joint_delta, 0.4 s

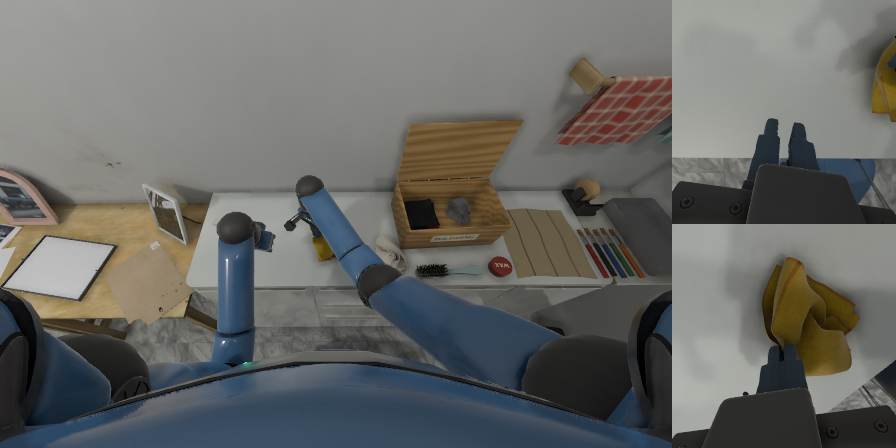R joints -32 33 63 -1 -98 70, 540 64 72, -3 -4 -100, -61 -79 5, 3. L joints 0 -3 125 0 -103 -10, 456 217 140, 31 0 -95, -17 -98 -5, 14. Torso joints 717. Base. Head 0 58. Camera 99 0 832, 53 0 -85, 0 -100 0

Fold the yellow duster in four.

R499452648500459500501 B500500500
